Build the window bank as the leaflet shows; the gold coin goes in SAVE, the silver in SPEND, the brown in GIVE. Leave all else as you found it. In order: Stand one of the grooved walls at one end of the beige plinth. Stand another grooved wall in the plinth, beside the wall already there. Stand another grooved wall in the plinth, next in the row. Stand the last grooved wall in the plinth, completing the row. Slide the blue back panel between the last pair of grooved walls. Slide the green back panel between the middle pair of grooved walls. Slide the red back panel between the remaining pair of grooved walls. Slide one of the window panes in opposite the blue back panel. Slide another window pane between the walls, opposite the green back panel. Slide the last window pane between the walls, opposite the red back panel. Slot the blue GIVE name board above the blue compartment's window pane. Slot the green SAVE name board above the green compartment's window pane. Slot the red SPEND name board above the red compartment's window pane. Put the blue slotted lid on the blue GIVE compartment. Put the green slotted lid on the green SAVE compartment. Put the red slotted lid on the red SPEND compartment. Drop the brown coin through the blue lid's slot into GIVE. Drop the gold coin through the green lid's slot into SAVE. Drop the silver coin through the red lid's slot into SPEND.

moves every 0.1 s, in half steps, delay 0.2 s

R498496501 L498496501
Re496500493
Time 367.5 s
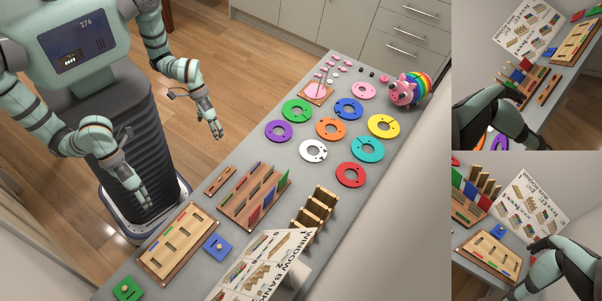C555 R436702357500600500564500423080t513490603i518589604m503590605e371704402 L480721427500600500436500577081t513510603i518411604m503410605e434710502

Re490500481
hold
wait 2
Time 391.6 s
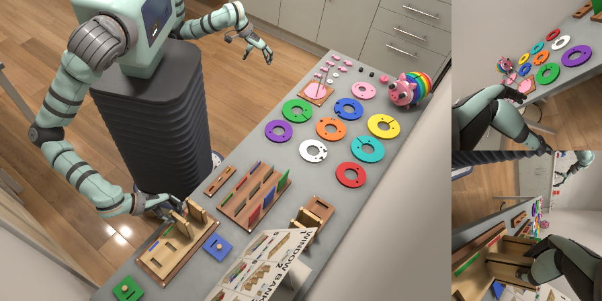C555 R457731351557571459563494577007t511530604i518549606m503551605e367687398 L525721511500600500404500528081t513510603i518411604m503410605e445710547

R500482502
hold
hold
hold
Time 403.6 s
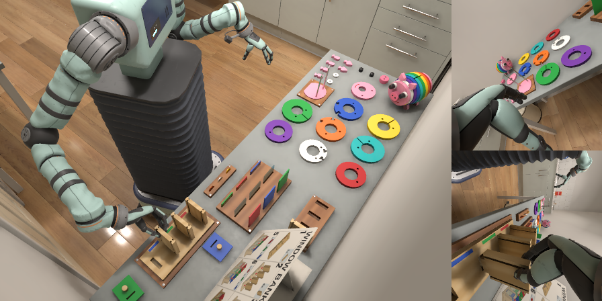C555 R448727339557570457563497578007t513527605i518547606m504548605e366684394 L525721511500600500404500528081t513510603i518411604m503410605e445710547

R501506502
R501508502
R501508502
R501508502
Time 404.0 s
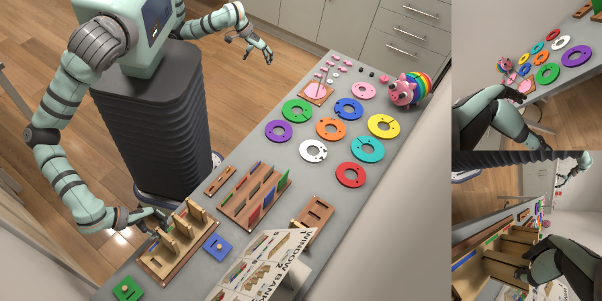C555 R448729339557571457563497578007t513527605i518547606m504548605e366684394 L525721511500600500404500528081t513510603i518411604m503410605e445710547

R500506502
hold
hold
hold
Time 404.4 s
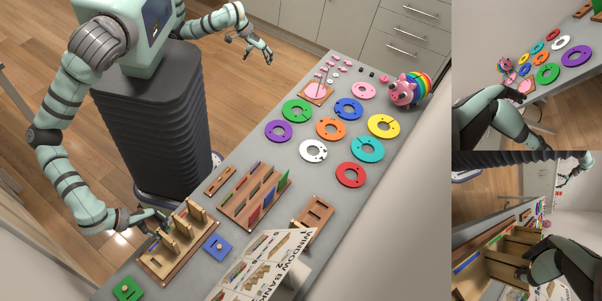C555 R448731339557570457563497578007t513527605i518547606m504548605e367686395 L525721511500600500404500528081t513510603i518411604m503410605e445710547

R502496500t501509498i499494498m500498499
Rt500503499i500498499m500499499
Rt500499500i500501500m500501500
Rt500499500i500501500m500501500
Rt500498500i500502500m500502500
Rt500498500i500502500m500503500
Rt500495500i500507500m500506500
Rt500494499i500509499m500507500
Rt500497499m500506500
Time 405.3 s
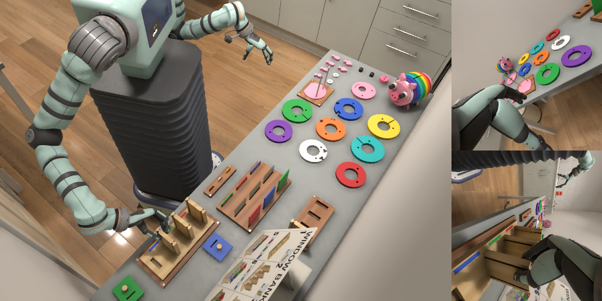C555 R448731339557571457563497578013t513525605i518550606m504550605e367686394 L525721511500600500404500528081t513510603i518411604m503410605e445710547

hold
R500492502
R500476502i499500500
R501458502
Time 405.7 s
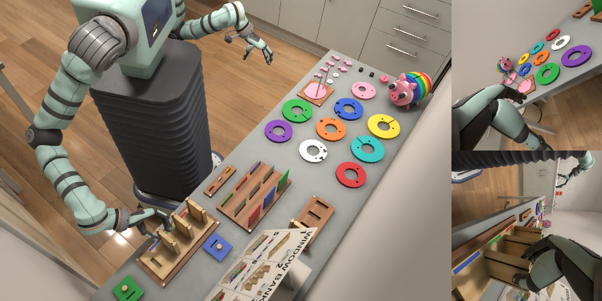C555 R448731339557571457563497578025t513520604i518558605m504558605e367686394 L525721511500600500404500528081t513510603i518411604m503410605e445710547

R506440501
R516430500
R543434502
R571444503
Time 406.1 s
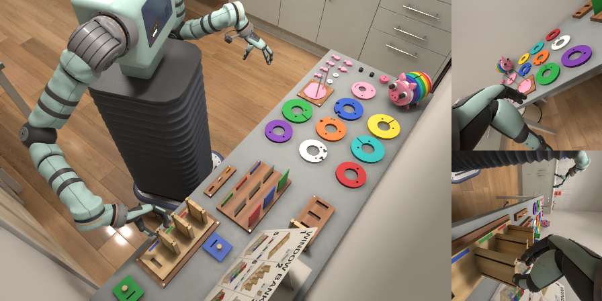C555 R448723339556571457563497578025t513520604i517558605m504558605e364682393 L525721511500600500404500528081t513510603i518411604m503410605e445710547

R591456506500500500500
R600468510
R604476513500500502500
R605480518
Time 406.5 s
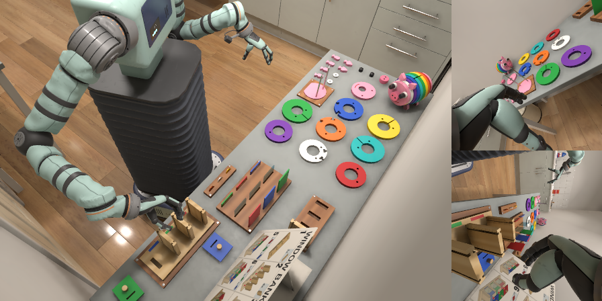C555 R462711340556571457563497578025t513520604i517558605m504558605e368678383 L525721511500600500404500528081t513510603i518411604m503410605e445710547

R604486519
R602488521e581516464
R604490521500500500500e586516470
R604494521e591514475
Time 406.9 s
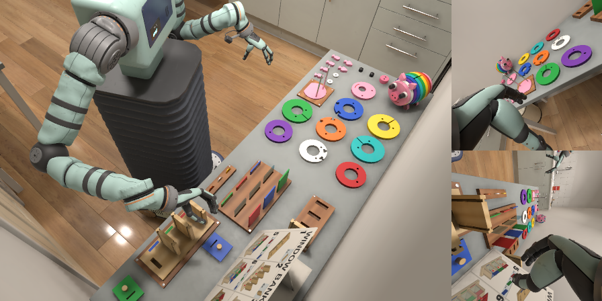C555 R486707343555571457563498578025t513520604i517558605m504558605e383679372 L525721511500600500404500528081t513510603i518411604m503410605e445710547

R604498521e595516482
R604500521500500502500e599516489
R603504517
R603510515
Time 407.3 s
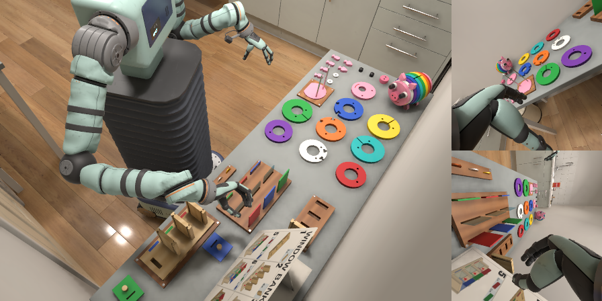C555 R509707347555572457563498578025t513520604i517558605m504558605e403682366 L525721511500600500404500528081t513510603i518411604m503410605e445710547

R601520506500500502500
R596532495
R576548486
R554560480500500502500
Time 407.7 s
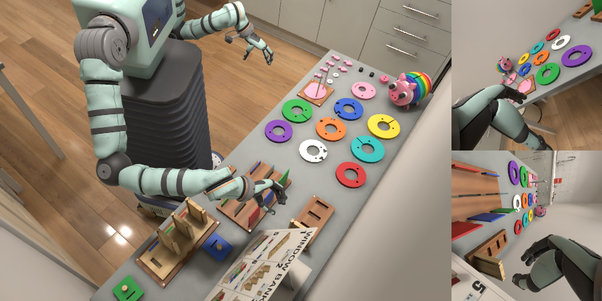C555 R532710349554573457563500578025t513520604i517558605m504558605e426684366 L525721511500600500404500528081t513510603i518411604m503410605e445710547

R528566486
R507564498
R500550502
R497534503
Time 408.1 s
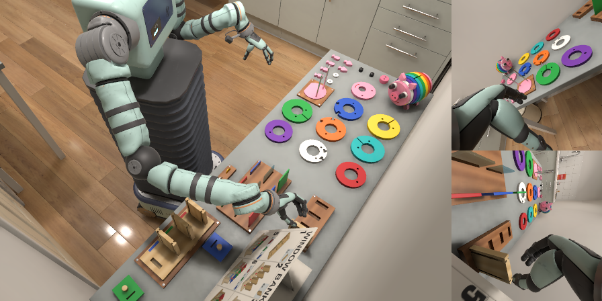C555 R545723345553573457563500578025t513520604i517558605m504558605e441685371 L525721511500600500404500528081t513510603i518411604m503410605e445710547

R497516503500502500500
hold
hold
hold
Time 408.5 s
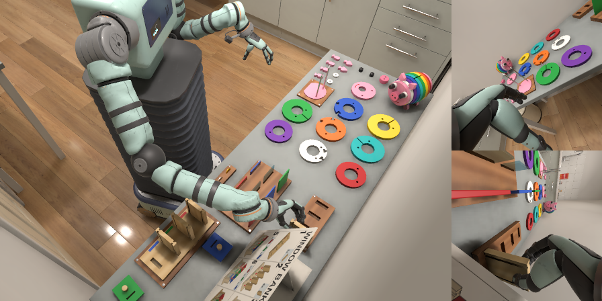C555 R545731345553573457563500577025t513520604i517558605m504558605e443687374 L525721511500600500404500528081t513510603i518411604m503410605e445710547

hold
hold
R497498503
hold
R498496501
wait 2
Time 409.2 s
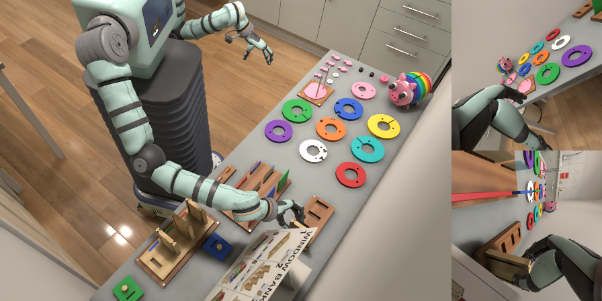C555 R545731345552573457564500577025t513520604i517558605m504558605e443687374 L525721511500600500404500528081t513510603i518411604m503410605e445710547

R500498502t500502500i500498500m500498500
Rt500504500i500496500m500495500
R500498502
Rt500504500i500496500m500495500
Ri500496500m500495500
Rt500503500i500496500m500495500
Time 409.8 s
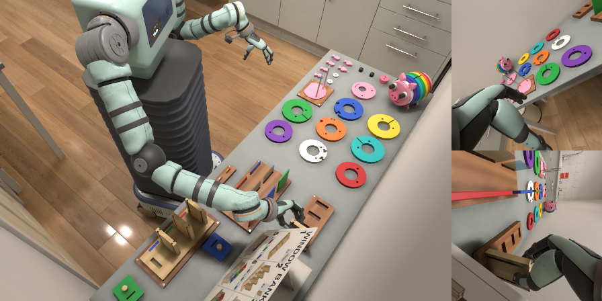C555 R545732345552573457564500577018t513523604i517555605m504554605e443687374 L525721511500600500404500528081t513510603i518411604m503410605e445710547

Rt500503500i500496500m500495500
Rt500503500i500496500m500495500
Rt500499500i500496500m499500500
Ri500495500
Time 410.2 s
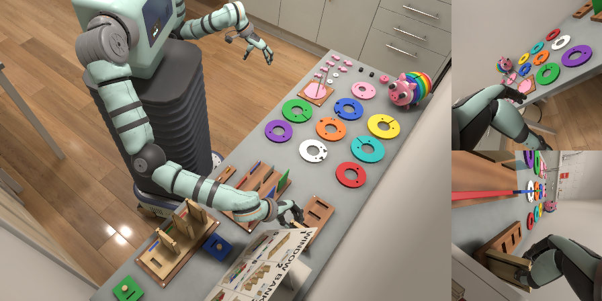C555 R545732345552573457564500577011t513526604i517550605m504549605e443687374 L525721511500600500404500528081t513510603i518411604m503410605e445710547

Rt500503499i500499499m500498499
R500494502t501509498i500498499m500496499
R500476502t501512497i500496498m500495499
R495456503
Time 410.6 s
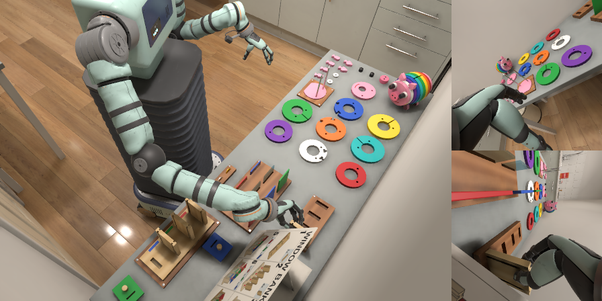C555 R545732345552573457564500577010t513525604i517547606m503548605e443687374 L525721511500600500404500528081t513510603i518411604m503410605e445710547

R485438509i500494498m501496498
R471428518e458496479
R446432526e435502480
R426440533e416500481
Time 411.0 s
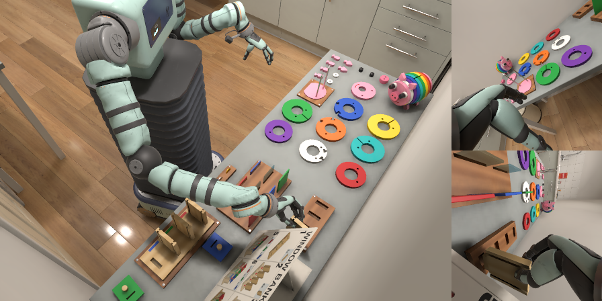C555 R544724345552573457564500577007t513527604i518548605m503547606e440686371 L525721511500600500404500528081t513510603i518411604m503410605e445710547

R412452532e405496485
R406460524500498498500e402492488
R402468515e401488492
R400472506500500500500
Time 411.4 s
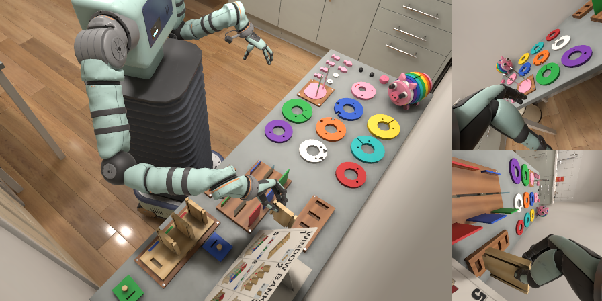C555 R528711351552573456564500577007t513527604i518548605m504547606e422685367 L525721511500600500404500528081t513510603i518411604m503410605e445710547

R399472492
R400474480
R404476470499500498500e413470511
R406478463e419474519
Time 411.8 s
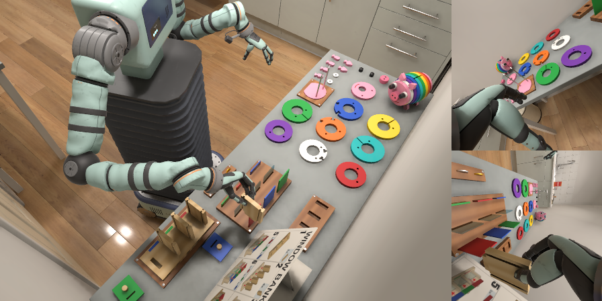C555 R506705352553573456564500577007t513527604i518548605m504547606e400681366 L525721511500600500404500528081t513510603i518411604m503410605e445710547

R406482456e427474521
R407484452e434478525
R407490452
R407496452
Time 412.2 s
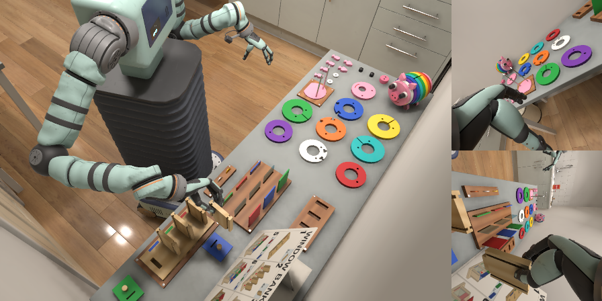C555 R485701344554572456564500577007t513527604i518548605m504547606e381674369 L525721511500600500404500528081t513510603i518411604m503410605e445710547

R406504454498500500500
R405514460
R407526467
R410540474
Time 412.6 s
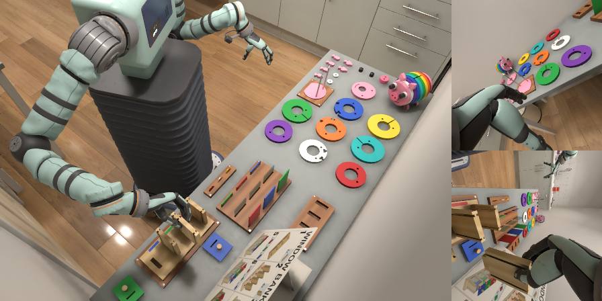C555 R465700334554572456563500578007t513527604i518548605m504547606e370672376 L525721511500600500404500528081t513510603i518411604m503410605e445710547

R418556482498502500500
R433568490
R454570495
R473566500
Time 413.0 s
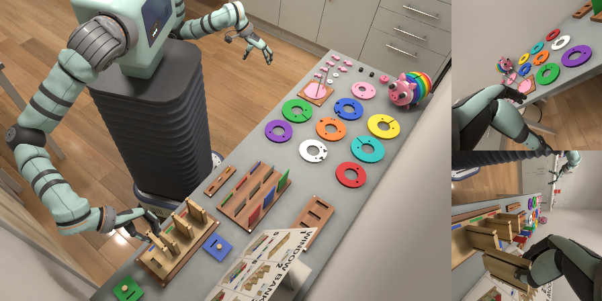C555 R445710328555571455563500577007t513527604i518548605m504547606e364674385 L525721511500600500404500528081t513510603i518411604m503410605e445710547

R487550501
R496532501i499495498m500495498
R501514502
R501500502
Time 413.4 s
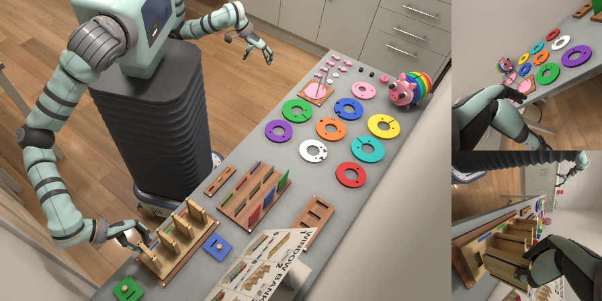C555 R438724327555571455564500577007t513527604i518548605m504547606e366681389 L525721511500600500404500528081t513510603i518411604m503410605e445710547

hold
hold
hold
hold
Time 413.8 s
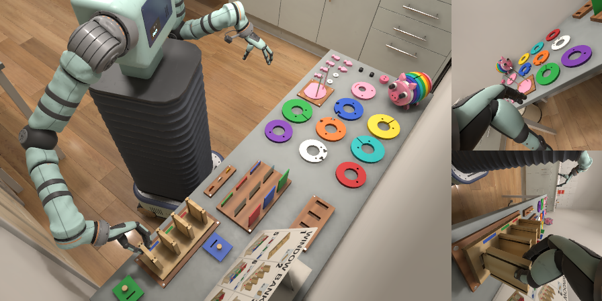C555 R438726327554571455564500577007t513527604i517548605m504547606e366682390 L525721511500600500404500528081t513510603i518411604m503410605e445710547

R504496501
R504496501
hold
hold
R502500500494492501500
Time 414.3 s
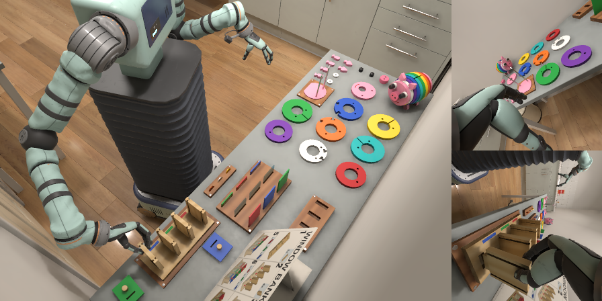C555 R438726327554571455564500577007t513527604i517548605m504547606e367682390 L525721511500600500404500528081t513510603i518411604m503410605e445710547

R501504502488486499500
R501504502492490500500
R501504502
R501504502
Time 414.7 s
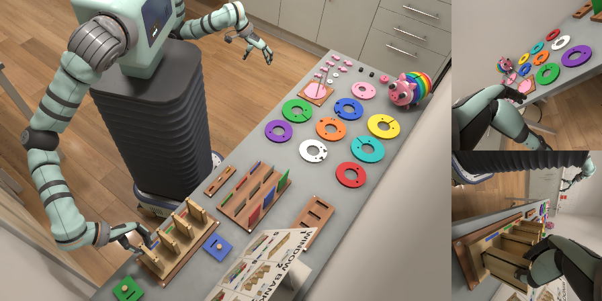C555 R438727327557568455559504581007t513527604i517548605m504547606e367682389 L525721511500600500404500528081t513510603i518411604m503410605e445710547

R501504502
R501506502
R501510502
R502510500
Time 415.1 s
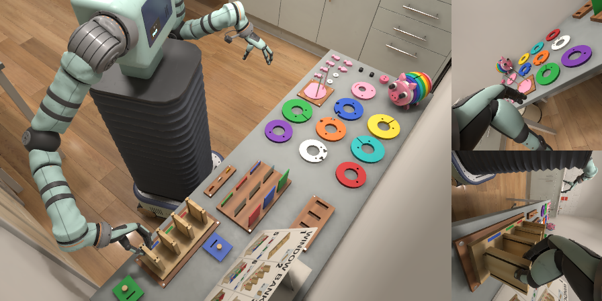C555 R438729327557568455558505581007t513527604i517548605m504547606e368683389 L525721511500600500404500528081t513510603i518411604m503410605e445710547

R500508502
R500502502
hold
hold
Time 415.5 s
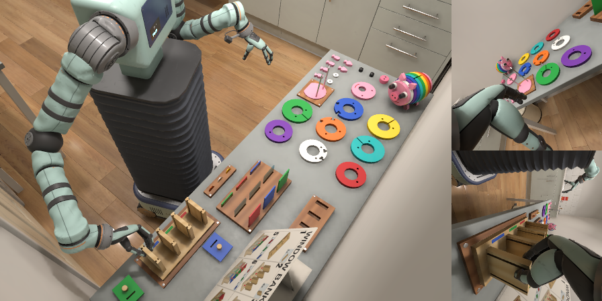C555 R438731327557568455558504581007t513527604i517548605m504547606e369684390 L525721511500600500404500528081t513510603i518411604m503410605e445710547

Rt500507499i500496499m500496498
R502496500t500502499i500499499m500499499
Rt500499500i500501500m500501500
Rt500499500i500501500m500501500
Rt500498500i500502500m500502500
R501496502t500498500i500503500m500503500
Rt500495500i500506500m500507500
Rt500495500i500507500m500509500
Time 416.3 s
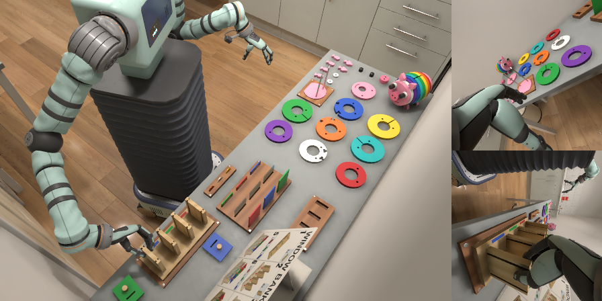C555 R438731327557569455558504581011t513525605i517550605m504549606e369684389 L525721511500600500404500528081t513510603i518411604m503410605e445710547

Rt500497500i500506500
hold
R501488502t500503500i501500500m500499500
R501468502t500508499i500496500m500496499
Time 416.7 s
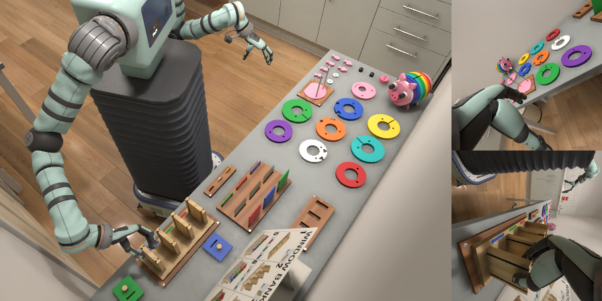C555 R438731327557568455558505581023t513521605i517556605m504557606e369684390 L525721511500600500404500528081t513510603i518411604m503410605e445710547

R501446502500502500500t500504500i500497500m500496500
R501428502502504500500t500503500i500499500m500499500
R511422507506510499500t500499500i500499500m500499500
R531428516513520499500t500502500
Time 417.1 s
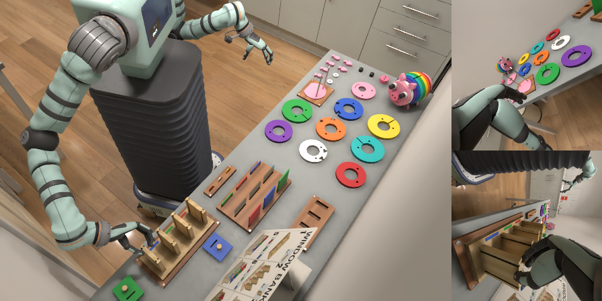C555 R439725327557569455559505581016t513526604i518555605m504555605e367681389 L525721511500600500404500528081t513510603i518411604m503410605e445710547

R548440524516528500500t500499500
R558452531518532500500t500502500i500499500m500499500
R566460535518532500500t499499500
R571468536518530500500
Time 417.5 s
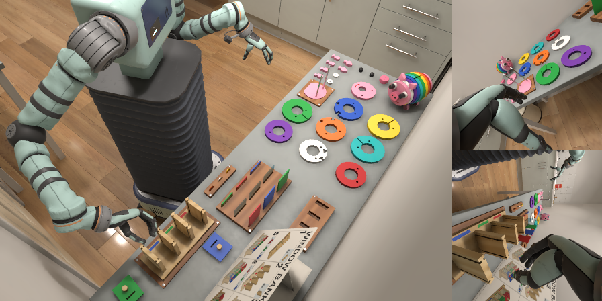C555 R444710330550573453570499571015t513526604i518554605m504554605e362675388 L525720511500600500404500528081t513510603i518411604m503410605e445710547

R573476537518530500500
R575480537518532500500t500499500
R575484539518532500500
R575488539520530501500e549524469
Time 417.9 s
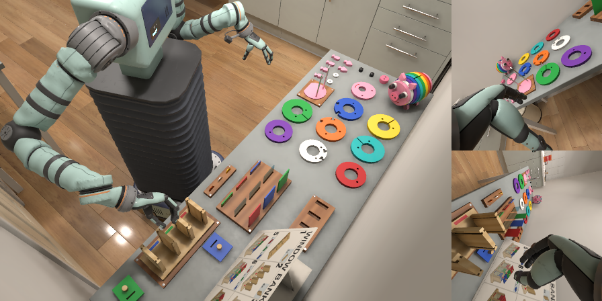C555 R459704338537580453585491551015t512525604i518553605m504553605e363670382 L525721511500600500404500528081t513510603i518411604m503410605e445710547

R575492537520530501500e563544476
R575498537518532500500
R575500537518532500500
R575502537518532500500
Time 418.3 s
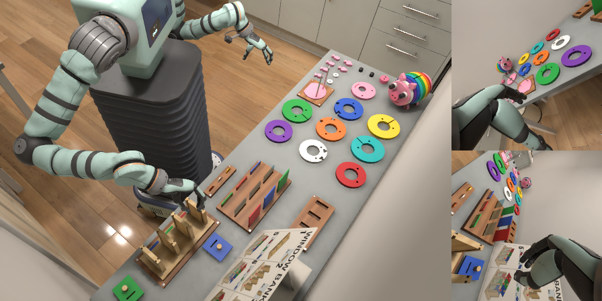C555 R475702346525587458595486528016t512525604i518553605m504553605e374675375 L525721511500600500404500528081t513510603i518411604m503410605e445710547

R575508537518532500500
R573512537520532501500
R571514536520532501500
R572518534518532500500
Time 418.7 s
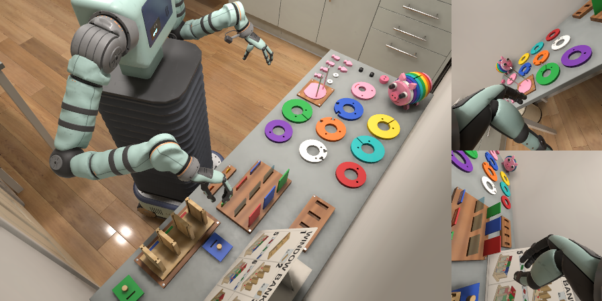C555 R492704354515593465599485502016t513525604i518553605m504553605e393686373 L525721511500600500404500528081t513510603i518411604m503410605e445710547

R572520534518532500500
R568524533518532500500
R566530533518530500500
R562534532518530502500
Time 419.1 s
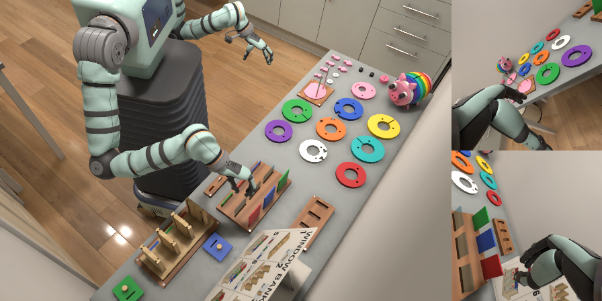C555 R508709362507597477596488475016t513525604i518553605m504553605e415695377 L525721511500600500404500528081t513510603i518411604m503410605e445710547

R556538530518530502500
R551544527516532500500
R538552520515528499500
R522558512513520499500
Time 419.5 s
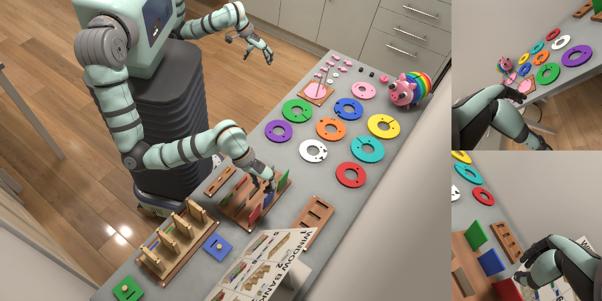C555 R523717369501600491587495451016t513525604i518553605m504553605e433700387 L525721511500600500404500528081t513510603i518411604m503410605e445710547

R507554504508514500500
R500542500
R498526501
hold
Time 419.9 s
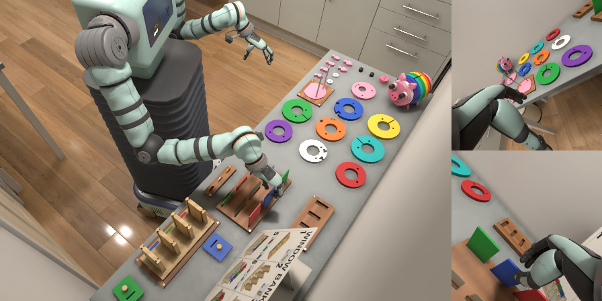C555 R529730372499600500578501437016t513525604i518553605m504553605e439702394 L525721511500600500404500528081t513510603i518411604m503410605e445710547

hold
hold
hold
R498496500
R496496499
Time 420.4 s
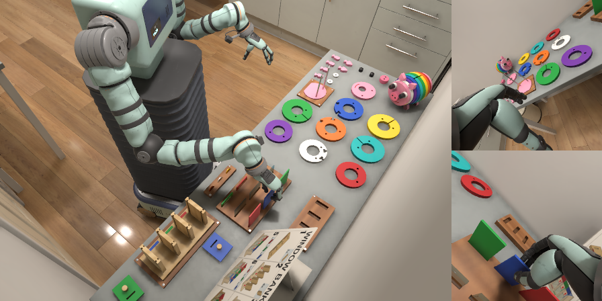C555 R529734372499600500577500437016t513525604i518553605m504553605e438702394 L525721511500600500404500528081t513510603i518411604m503410605e445710547

hold
hold
hold
R498500501t500505500i500496500m500495500
R498502501
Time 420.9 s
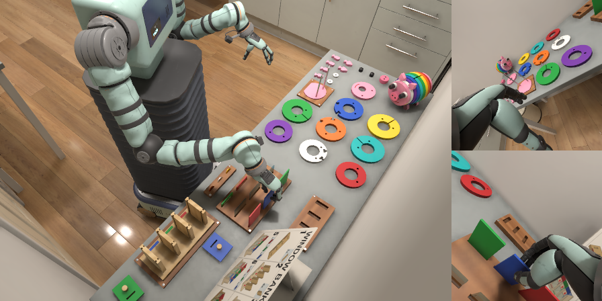C555 R528734372499600500577500437016t513525604i518553605m504553605e438702394 L525721511500600500404500528081t513510603i518411604m503410605e445710547

Ri500496500m500495500
Rt500504500i500496500m500495500
Rt500504500i500496500m500495500
Rt500504500i500495500m500495500
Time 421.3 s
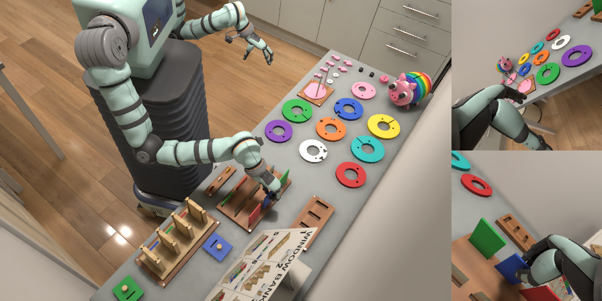C555 R528734372499600500577500437007t513529604i518549605m504548605e437702394 L525721511500600500404500528081t513510603i518411604m503410605e445710547

Rt500501500i500495500m500499500
Rm500499499
Rt501506498i500498499m500498499
Rt501511496i499497497m500496498
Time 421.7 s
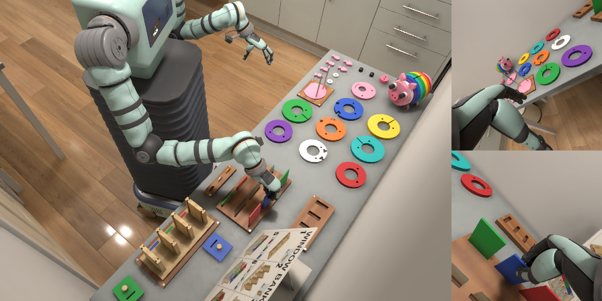C555 R528734372499600500577500437002t513531605i518545606m504545606e437702394 L525721511500600500404500528081t513510603i518411604m503410605e445710547

Rt501511496i499496497
R498494501m500496498
R498476501t501509497i500495498
R496458499
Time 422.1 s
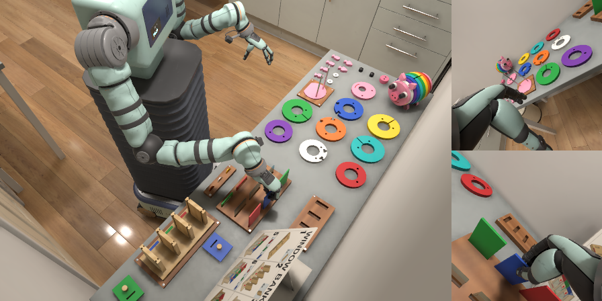C555 R528734372499600500577500437000t513533604i517545605m503545606e437702394 L525721511500600500404500528081t513510603i518411604m503410605e445710547

R487444495
R472434489
R448438475499500498500
R429446464
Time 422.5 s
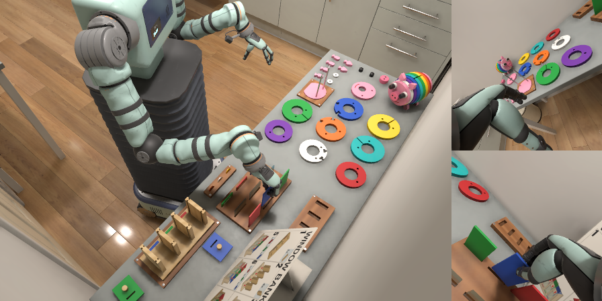C555 R526725371500600500577500437000t513533604i518545605m503545605e438702394 L525721511500600500404500528081t513510603i518411604m503410605e445710547

R415456459497500497500
R410466455495500497500
R413472454495500495500
R413476452497500495500
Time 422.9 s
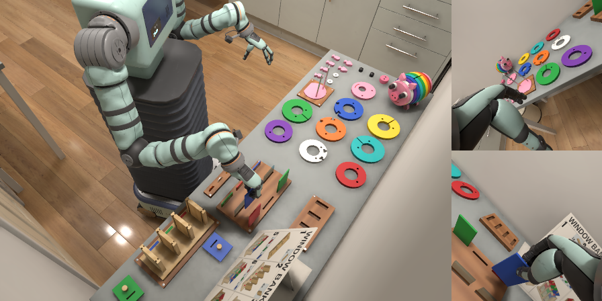C555 R511714363503600498577497437000t513533604i518545605m503545605e428703391 L525721511500600500404500528081t513510603i518411604m503410605e445710547

R414478448e422484475
R417482443500502502500
R417484443
R417484445501500502500
